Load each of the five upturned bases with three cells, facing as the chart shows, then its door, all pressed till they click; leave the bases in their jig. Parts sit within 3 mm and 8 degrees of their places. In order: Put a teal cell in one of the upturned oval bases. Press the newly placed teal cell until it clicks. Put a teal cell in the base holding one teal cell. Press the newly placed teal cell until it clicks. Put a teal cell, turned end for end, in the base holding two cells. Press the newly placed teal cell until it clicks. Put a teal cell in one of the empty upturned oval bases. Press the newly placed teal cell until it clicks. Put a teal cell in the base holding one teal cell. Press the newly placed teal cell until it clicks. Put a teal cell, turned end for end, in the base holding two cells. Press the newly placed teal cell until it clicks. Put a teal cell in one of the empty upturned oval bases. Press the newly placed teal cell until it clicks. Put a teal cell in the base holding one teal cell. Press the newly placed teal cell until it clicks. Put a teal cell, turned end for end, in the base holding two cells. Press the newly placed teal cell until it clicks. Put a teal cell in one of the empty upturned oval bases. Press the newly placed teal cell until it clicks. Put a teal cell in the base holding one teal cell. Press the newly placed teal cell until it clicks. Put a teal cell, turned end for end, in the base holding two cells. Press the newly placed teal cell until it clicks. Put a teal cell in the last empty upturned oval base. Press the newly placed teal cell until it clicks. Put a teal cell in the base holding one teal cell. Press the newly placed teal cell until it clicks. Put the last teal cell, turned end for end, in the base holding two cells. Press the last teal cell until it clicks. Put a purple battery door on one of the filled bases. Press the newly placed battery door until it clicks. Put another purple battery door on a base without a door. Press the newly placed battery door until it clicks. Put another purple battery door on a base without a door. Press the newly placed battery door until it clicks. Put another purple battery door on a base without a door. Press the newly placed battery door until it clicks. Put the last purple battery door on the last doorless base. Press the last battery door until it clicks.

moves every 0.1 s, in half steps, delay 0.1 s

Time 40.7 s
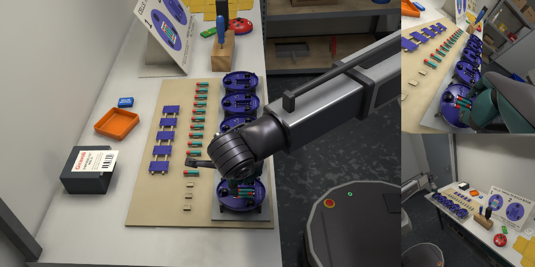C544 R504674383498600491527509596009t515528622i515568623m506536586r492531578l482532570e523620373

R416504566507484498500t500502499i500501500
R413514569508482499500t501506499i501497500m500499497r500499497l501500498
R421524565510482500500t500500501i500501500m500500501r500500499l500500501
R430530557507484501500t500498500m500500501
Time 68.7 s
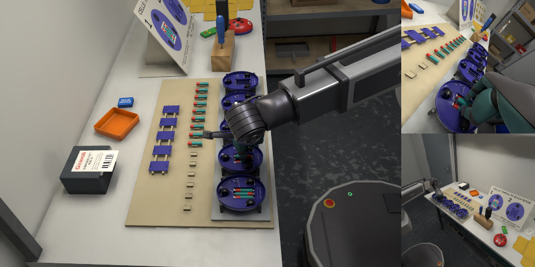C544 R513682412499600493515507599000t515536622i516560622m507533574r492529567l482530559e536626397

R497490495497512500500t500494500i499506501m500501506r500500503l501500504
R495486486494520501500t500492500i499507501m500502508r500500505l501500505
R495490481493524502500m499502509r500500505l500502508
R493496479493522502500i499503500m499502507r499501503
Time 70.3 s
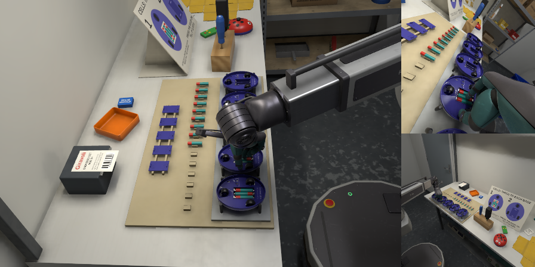C544 R512680407496599489533512594011t515526622i515569623m506536587r491531578l482532570e531624395

R499488502
hold
hold
hold
R489484511503496500500t500503500i500497500
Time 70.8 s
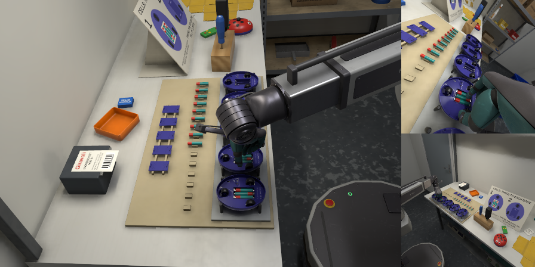C544 R512679407496599488533512594013t515525622i515570623m506536587r491531578l482532570e531623395

R472470523504492498500t501504500m500500499r500500499
R448476541504488498500t500501500i500499500m500501500
R427490557507484498500t500501500i500498500
R417504564508482499500i500499500m500500501
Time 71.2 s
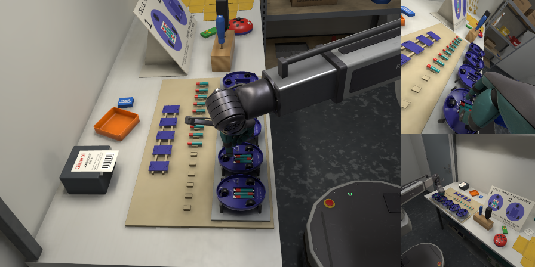C544 R501674415499600492524508597009t515528622i515567623m506537587r491531578l482532570e523620400

R414516565508482499500
R421524562510484500500
R431530555509486502500
R451532540506488502500
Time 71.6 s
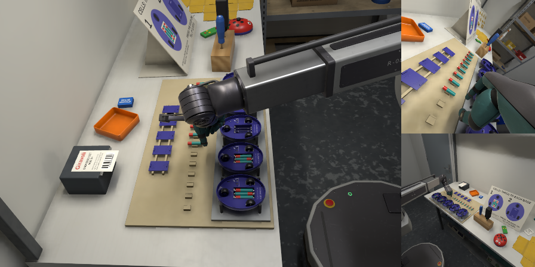C544 R485679428501600498512502599008t515528622i515566623m506536587r491531578l482532570e509625408

R470530525504490501500
R487520510
R496508505502498501500
hold
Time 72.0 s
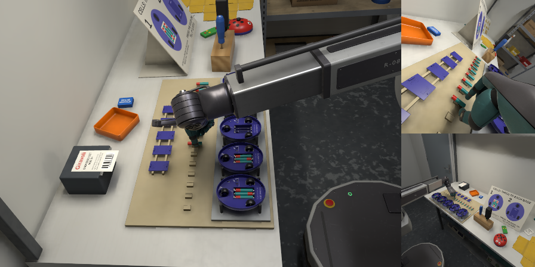C544 R481683432501600500508500600008t515528622i515566623m506536587r491531578l482532570e506630409

hold
hold
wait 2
R488506509i500498500
R481512515t501505499i501494499m500499498r500500498l501500499
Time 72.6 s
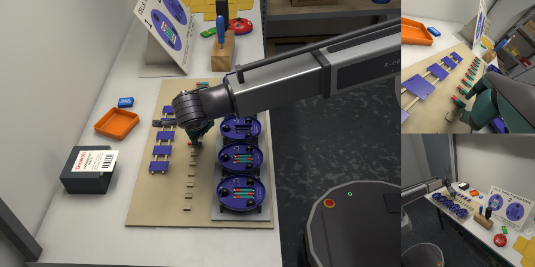C544 R480684432500600500508500600008t515528622i515566623m506536587r491531578l482532570e506630410

R485520513t500501500i500499500m500500499r499500500l500500501
R491524508t500501500i500498500r499500500l500500501
R496522505t500504499i500496499m500499497r500499497l501500498
R499516502t500501500i500501500m500500501r501500500l501500501
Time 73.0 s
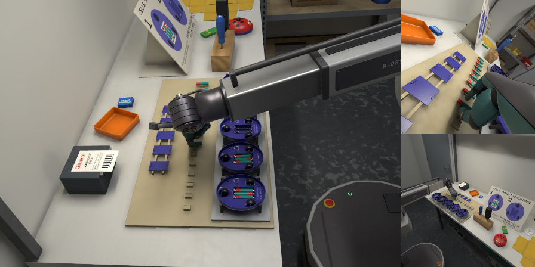C544 R478688434500600500508500600003t515531621i516562622m506536585r491531577l482532570e503634411

R500508500i500499500
Rt500503499i500496499m500500499r500500499l501500500
R499500502t500499501i500505501m500501501r499500500l500501501
Rt500502501i500503501
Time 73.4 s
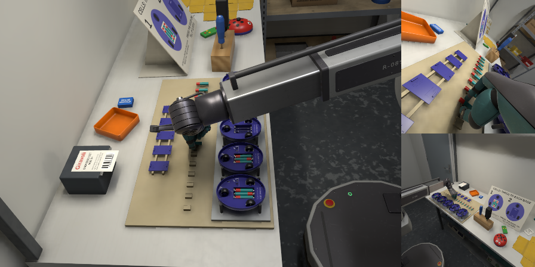C544 R478689434500600500508500600000t515533621i516561622m506536585r491531577l482532569e503635411

Rt499502501i499506501
Rt500505500
Rt500505500
Rt500504500
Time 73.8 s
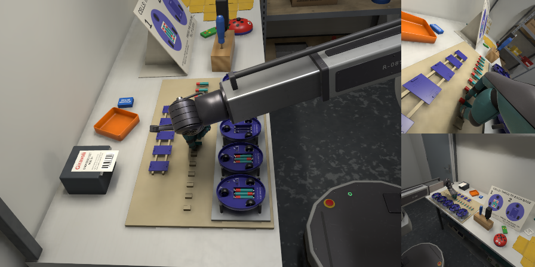C544 R478689434500600500508500600000t515537622i515567623m506537587r491531578l481532570e503635411

Rt500500499i500498500
Rt501504498i501493499m500499498r501499497l501500499
Rt501505498i501492499m500498496r501499496l502499496
Rt501506498i501494499m500498496r500499496
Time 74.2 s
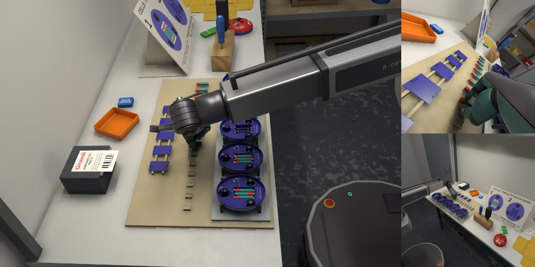C544 R478689434500600500508500600000t515538621i516561622m506535584r492531576l482532568e503635411

Rt501506498i501495499m501498496r500499496l502499496
Rt501507498m501498496r500499496l501499496
Rt500507498m500498496r500499496l501499496
Rm500499496r500499496
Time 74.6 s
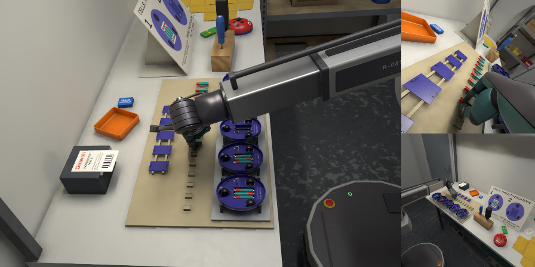C544 R478689434500600500508500600000t515539621i516560622m507533581r492529572l483530563e503635411

Rm500499496r500499496l501500498
Rm500499496r500500496
Rm500499496l500501499
R500500503
R500492503
R502482504m500500498r500500497
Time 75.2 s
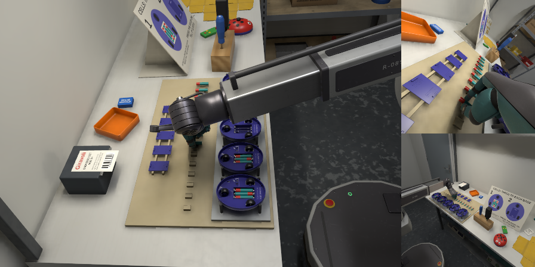C544 R478689434500600500508500600000t515540621i516561622m507533575r492529568l483531560e503634411

R512464504
R527450508
R556446516t501505499i500494499
R584450522
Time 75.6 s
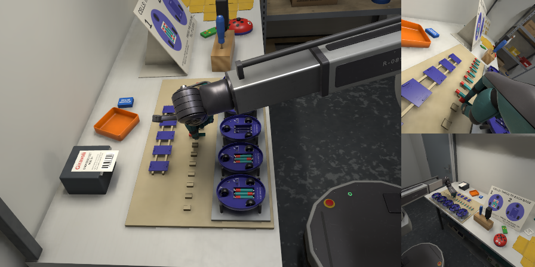C544 R487678436500600500508500600000t515540621i516561622m507533574r492529567l483531560e511626413

R598462524
R602478526t501507498
R597492525
R587502522
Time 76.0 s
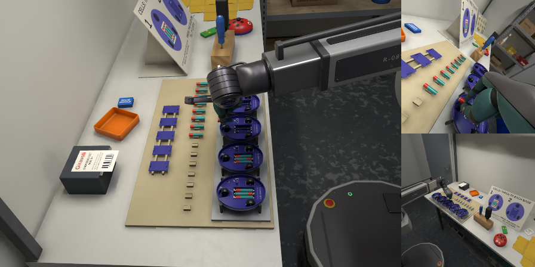C544 R506673441500600500507500600000t515540622i516560622m507533574r492529567l483531560e533621417

R562512518
R537520511
R516514505
R503504502
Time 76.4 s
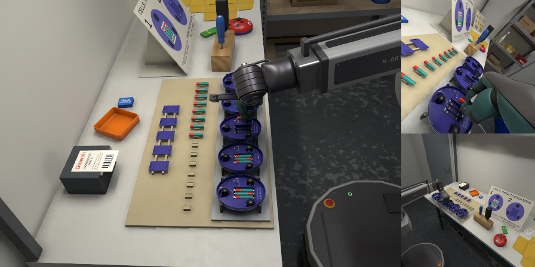C544 R516676443500600500507500600000t515540622i516560622m507533574r492529567l483531560e543623420

hold
hold
R499502502
hold
hold
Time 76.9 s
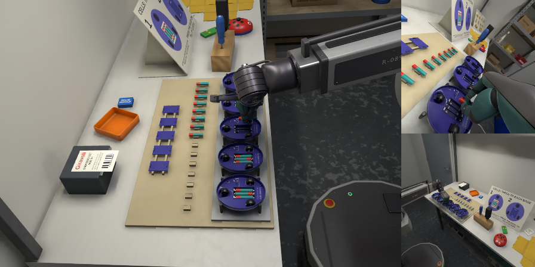C544 R516676443500600500508500600000t515540622i516560622m507533574r492529567l483531560e542623419

hold
R492508501508500499500
R487516500518500499500
R487524500518502499500
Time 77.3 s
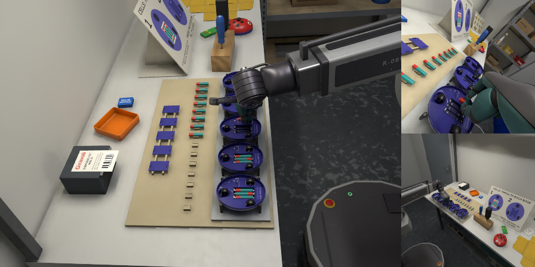C544 R515678443501600507508493599000t515540622i516560622m507533574r492529567l483531560e541626417

R492526501516502500500
R494522501
R497514500
R499508502
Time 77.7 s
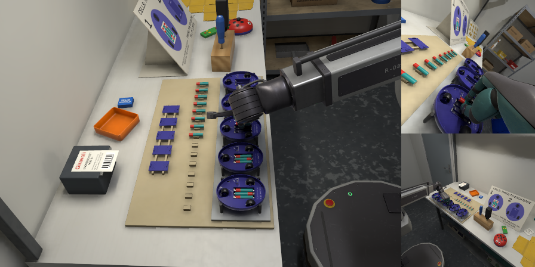C544 R514683443501599514509486599000t515540622i516560622m507533574r492529567l483531560e539632414

Rt501506498i500496499r500500499
R499500502497500500500t500502499i500499500
R500498503493500499500t500499500i500501500r499500500l500500499
R499496504487500500500r499500500l500500499
